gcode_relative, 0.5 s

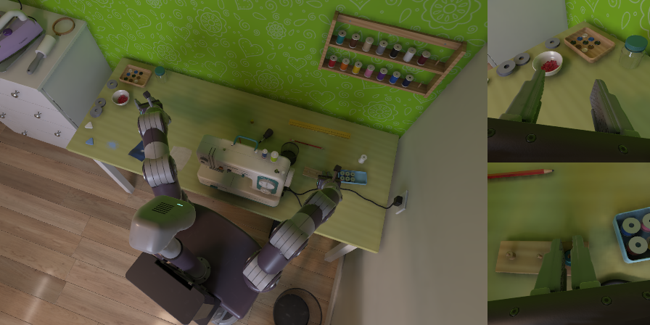R 615 -190 30, 63 31 -71, 44 -90 0, 12. L 391 681 175, 29 86 -41, 87 -42 -27, 56. Base. Camera -65 -207 1464, 33 23 -92, 57 -82 -1

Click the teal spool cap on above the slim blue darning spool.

T1 G91 G1 X-6.4 Y2.1 Z79.3 A0.3 B0.1 C-1.9 S7.8
T2 G91 G1 X0.1 Y0.0 Z0.0
